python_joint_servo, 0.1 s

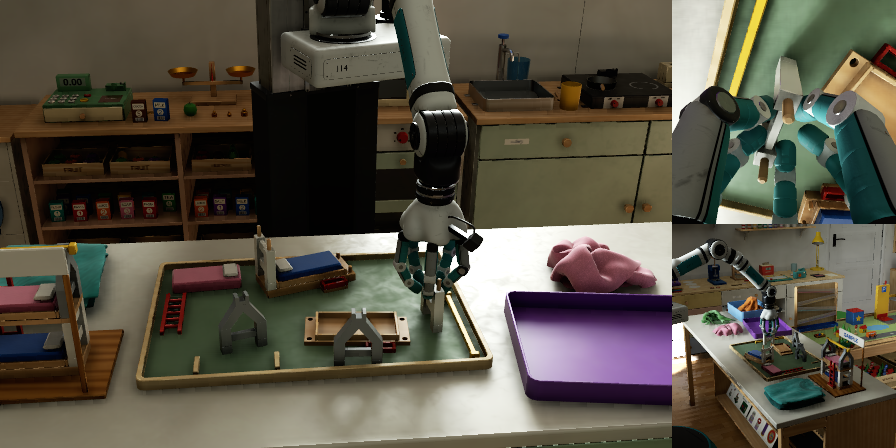R joints 12 60 75 0 45 127, 685 -133 78, 0 0 -100, -75 -66 0, 25, tips 0 -22 147, 21 -5 147, 12 16 147, -11 18 147, -21 -7 147. Torso joints 697. Base. Camera 1607 -716 703, -82 37 -43, 41 91 0
arm.servo_j([0.210, 1.040, 1.317, -0.005, 0.785, 2.218])
arm.gripper.move(0.025)
arm.move_thumb(0.000, -0.022, 0.147)
arm.move_index(0.021, -0.005, 0.147)
arm.move_middle(0.012, 0.016, 0.147)
arm.move_ring(-0.011, 0.018, 0.147)
arm.move_little(-0.021, -0.007, 0.147)
torso.move(0.697)
base.move(0.000, 0.000, 0.000)

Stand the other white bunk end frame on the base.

arm.gripper.move(0.009)
arm.move_thumb(0.000, -0.012, 0.143)
arm.move_index(0.009, -0.004, 0.141)
arm.move_middle(0.006, 0.007, 0.141)
arm.move_ring(-0.007, 0.009, 0.141)
arm.move_little(-0.010, -0.003, 0.141)
